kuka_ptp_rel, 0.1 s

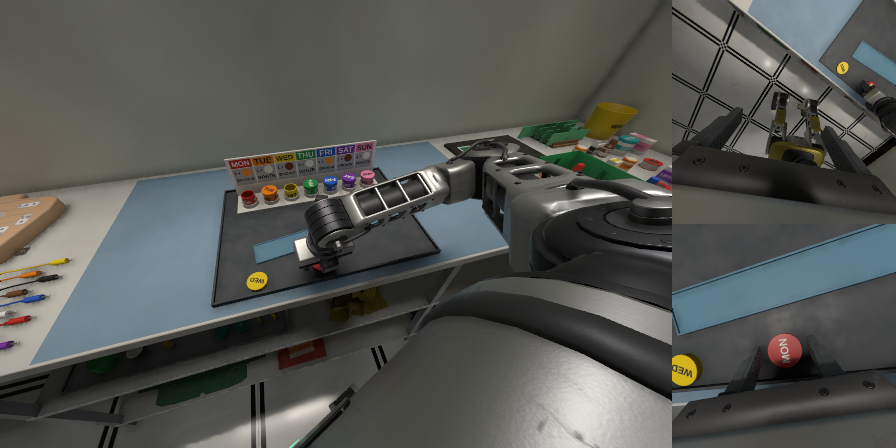R joints 61 55 -86 130 -136 86 -86, 371 -202 21, 33 -10 -94, -29 -96 0, 62. L joints 145 43 -104 113 -44 98 -112, 305 154 373, 0 0 -100, 0 -100 0, 110. Torso joints 407. Base. Head -37 46. Camera 105 -48 461, 56 -42 -72, -60 -80 0

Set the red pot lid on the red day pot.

R: GRIP(39.8)
